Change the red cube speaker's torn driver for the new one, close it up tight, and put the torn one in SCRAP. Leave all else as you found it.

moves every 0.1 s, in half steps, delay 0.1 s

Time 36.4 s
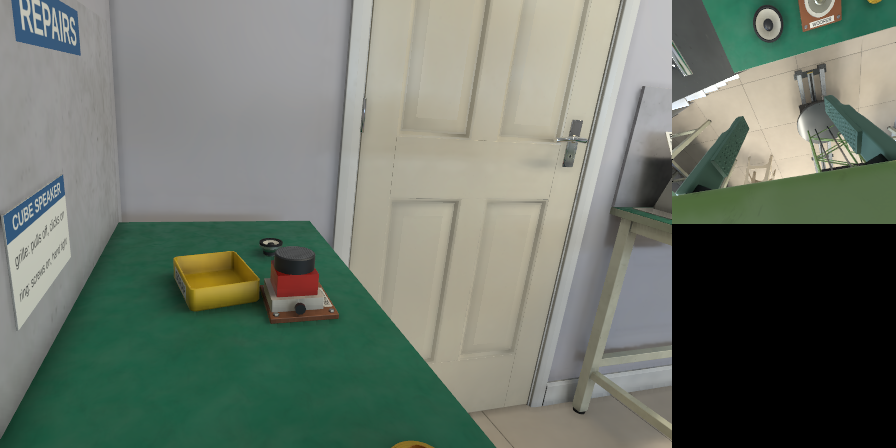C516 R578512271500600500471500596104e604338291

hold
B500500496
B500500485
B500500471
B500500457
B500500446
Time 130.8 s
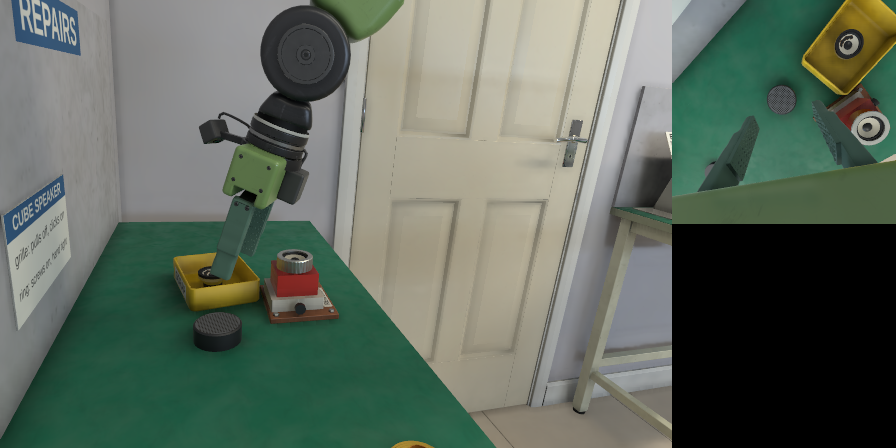C516 R474556375470595502512502599071e572408373

R496562495504482508500
R500538497501490506500
R500518500500496503500
hold
R500500500
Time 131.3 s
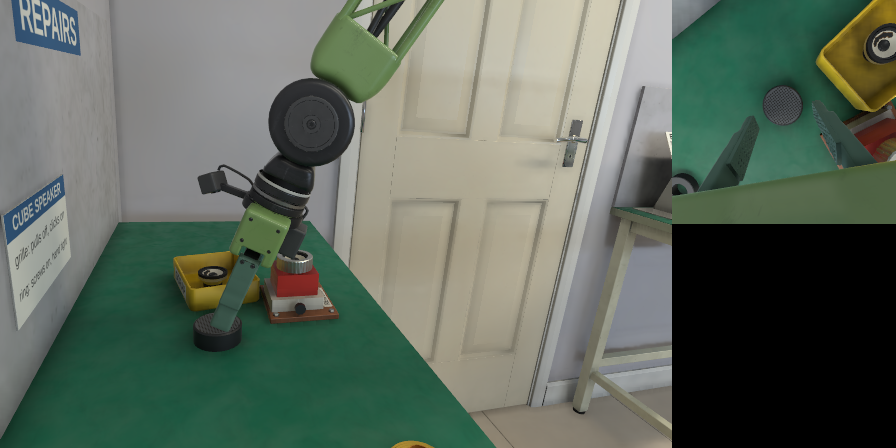C516 R473568374464593500500500600071e565416373

hold
hold
R496508499
R490520500
R487534500
R486540499500498500500
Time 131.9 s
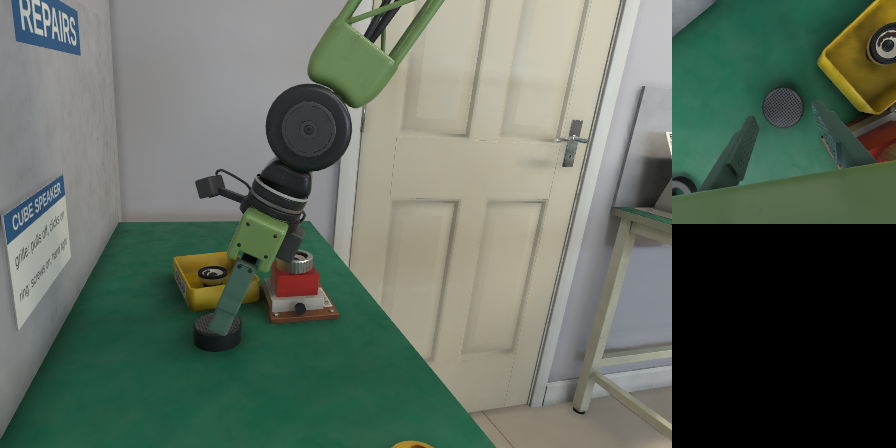C516 R472570374464593500501500600071e564418373

R488532499
R494516501
R499504502
hold
hold
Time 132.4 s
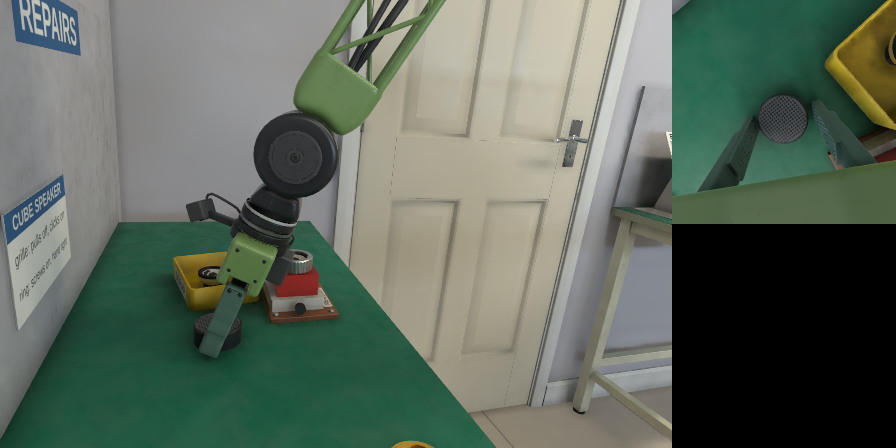C516 R470576374464593500500500600071e560423374

R500500500500500500477
hold
hold
hold
hold
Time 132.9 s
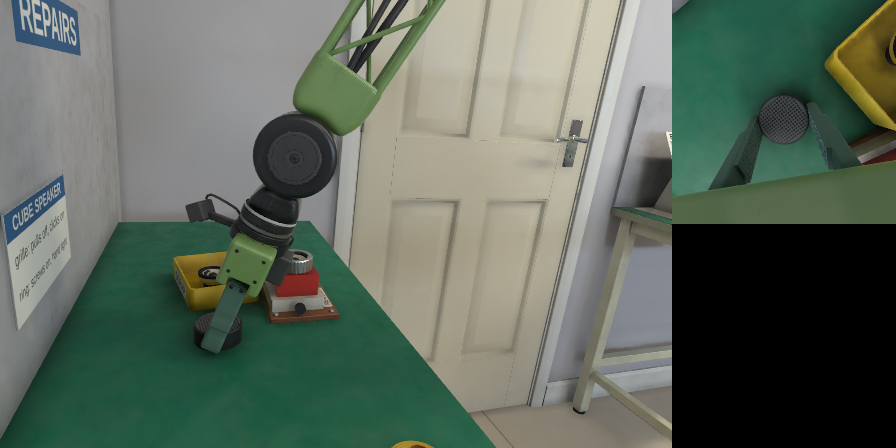C516 R470576374464593500500500600057e560423374

hold
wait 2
R500488500
R502472501500502500500
R507448508500504500500
R514430521500506500500
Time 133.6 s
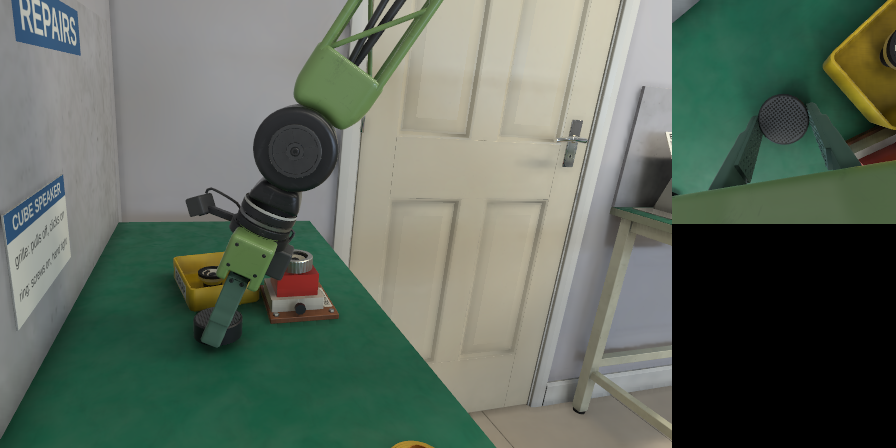C516 R470574374464593500500500600056e561421374

R528424539500508500500
R541432555500508500500
R551450568500508500500
R558466575500508500500
R554484574500508500500
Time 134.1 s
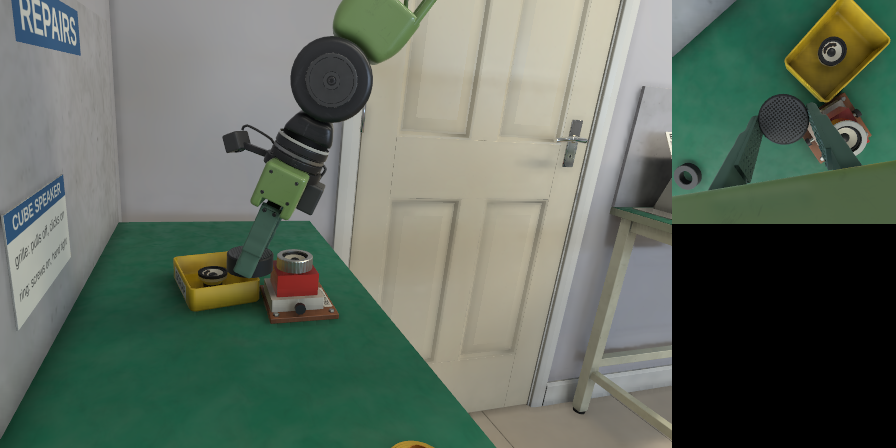C516 R479556386464593503507500600056e574407380

R547494567501508498500
R535506547
R520512526500502500500
R507508511500502500500
hold
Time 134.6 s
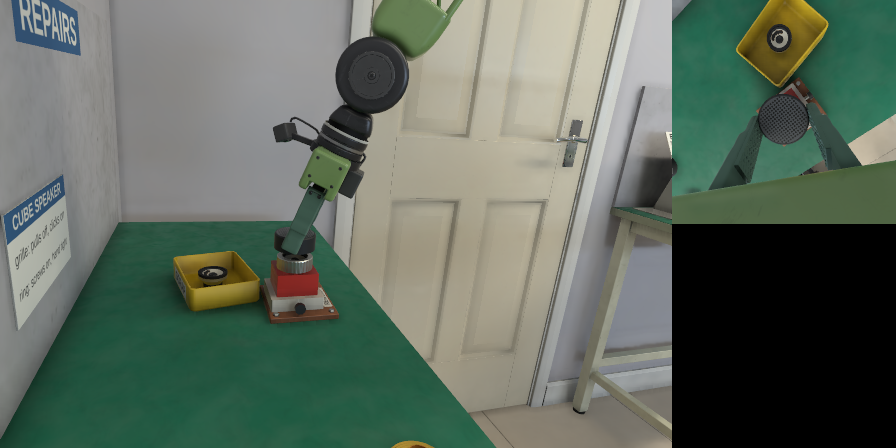C516 R490555400464593505513500599056e580402389

hold
hold
R500510500
R500520500
R500528500
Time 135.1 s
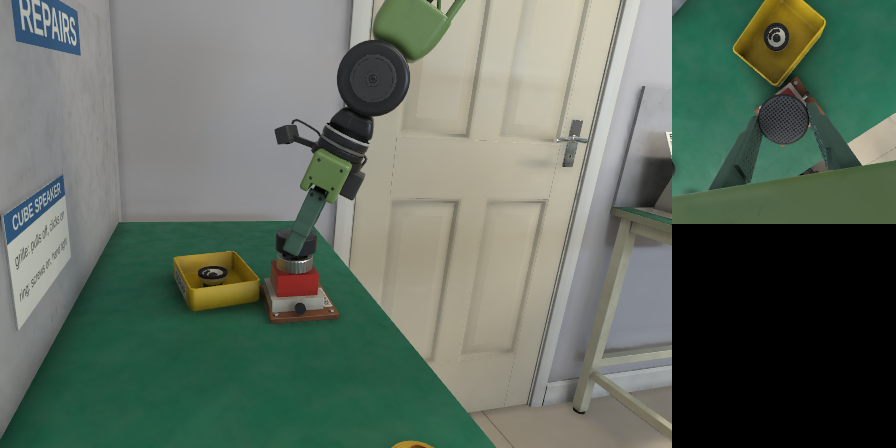C516 R491556401464593505513500599056e579402389

R500530500
R499530502
R497526500
R499524502
R498530503
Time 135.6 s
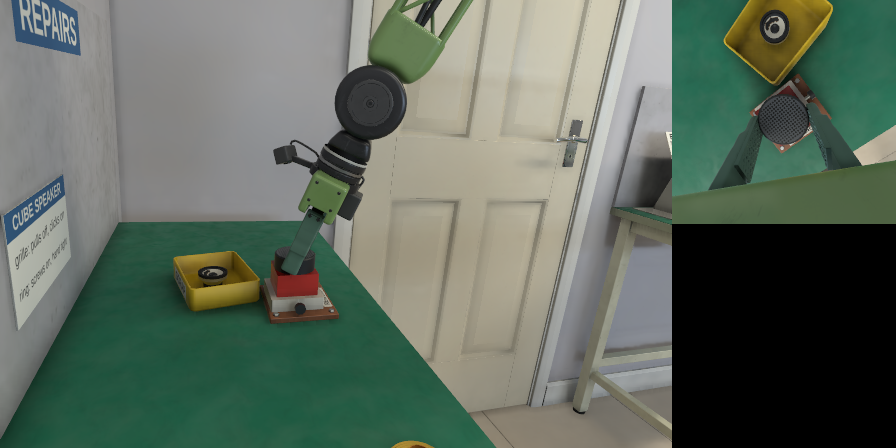C516 R490562401464593505513500599056e575406390

hold
hold
R499522502
R500514503
R502506501
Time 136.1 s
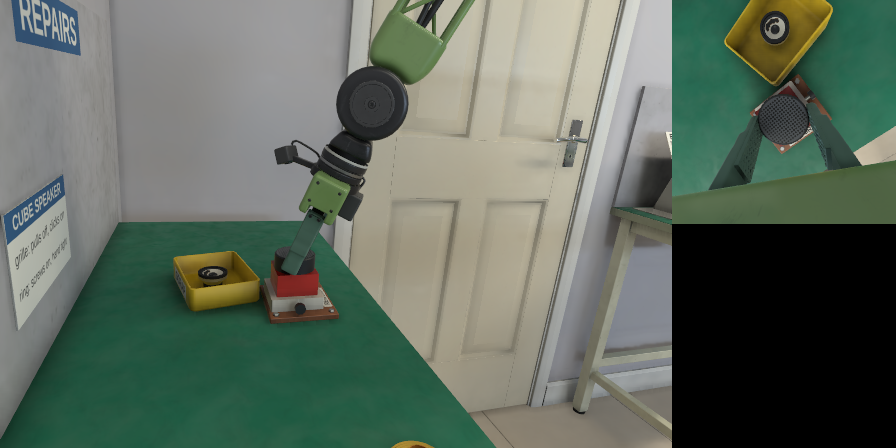C516 R490562401463593505513500599056e575406390

R503498502
R503496502
hold
hold
R503496502500500497515
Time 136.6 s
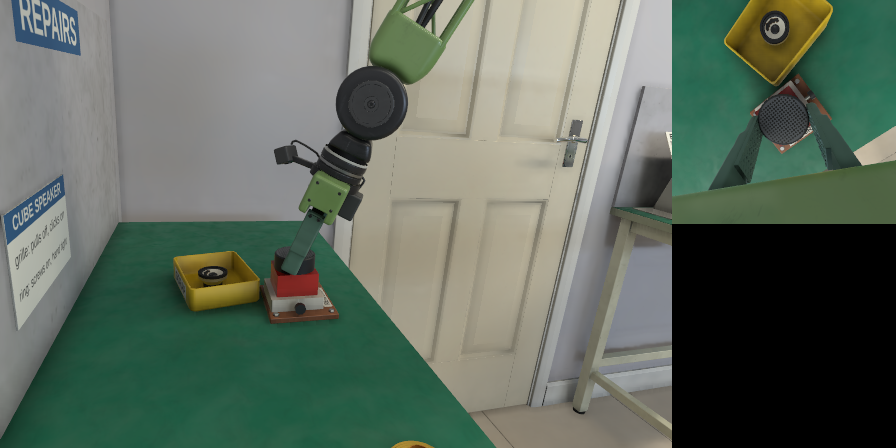C516 R490562401464593505513500599056e576406389

hold
hold
R500500500500500500500
R501496498500500500503
R506484499
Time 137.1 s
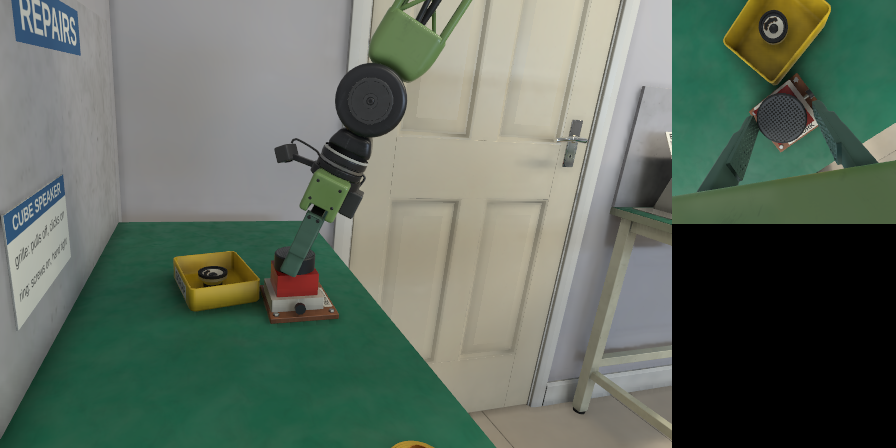C516 R491562401464593505513500599072e576406390

R511466499500500500508
R517444498
R522428497500500500511
R525420497
R527422498500500500511
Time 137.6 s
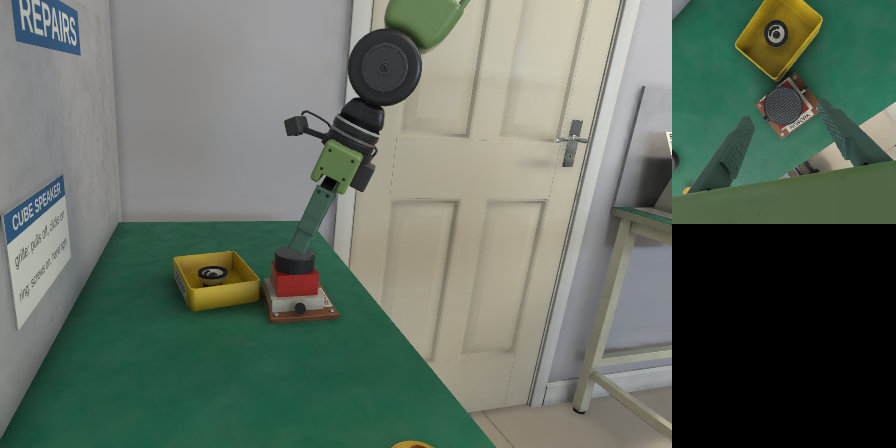C516 R494550400464593505513500599090e585397389

R525426497
R520440497500500500504
R512458497
R506480499
hold
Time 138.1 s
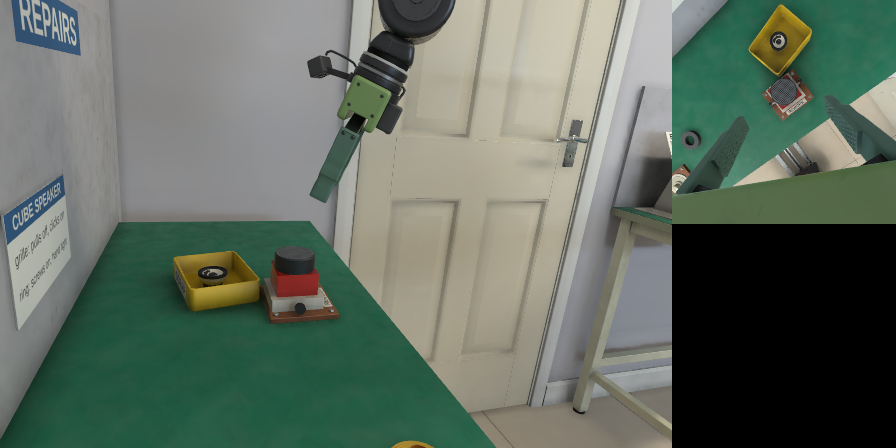C516 R500532400464593505513500599104e599386387

R500500500
hold
hold
hold
hold
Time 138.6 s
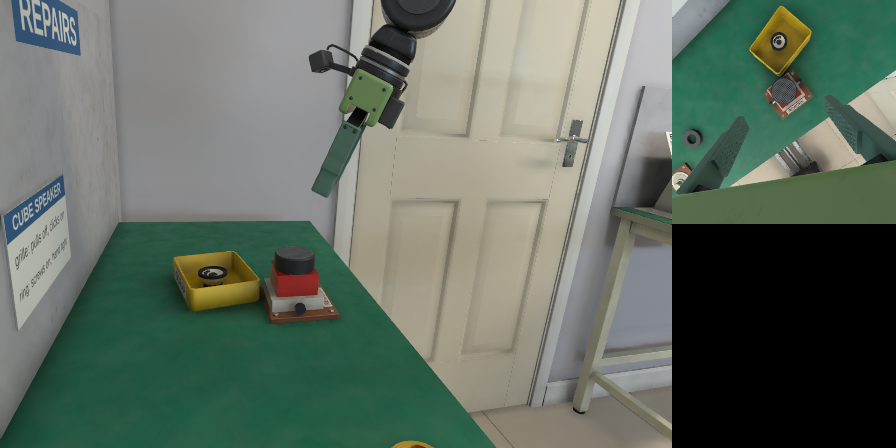C516 R501531400464593505513500599104e599385387

hold
hold
hold
hold
hold
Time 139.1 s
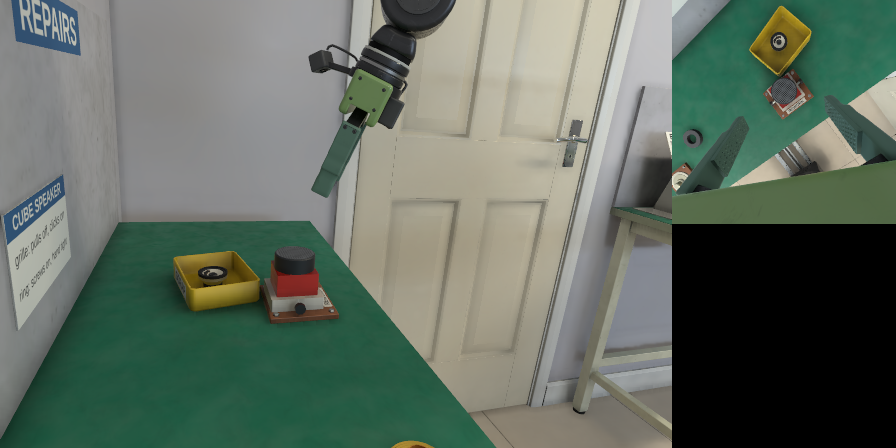C516 R501531400464593505513500599104e599385387

done
